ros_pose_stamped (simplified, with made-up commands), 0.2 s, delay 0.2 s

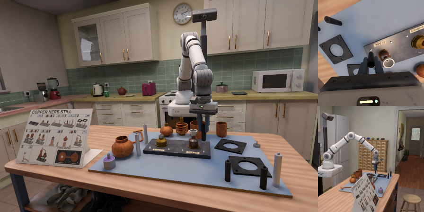R 654 170 144, 0 0 -100, -28 -96 0, 18. Base. Camera 1360 196 402, -93 -30 -20, -29 95 -7
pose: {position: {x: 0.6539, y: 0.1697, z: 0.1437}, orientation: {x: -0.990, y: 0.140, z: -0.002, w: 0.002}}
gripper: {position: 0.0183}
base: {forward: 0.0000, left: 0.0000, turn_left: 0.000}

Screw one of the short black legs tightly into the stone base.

pose: {position: {x: 0.6561, y: 0.0505, z: 0.1425}, orientation: {x: -0.995, y: 0.101, z: 0.000, w: 0.001}}
gripper: {position: 0.0105}
base: {forward: -0.0001, left: 0.0000, turn_left: 0.000}
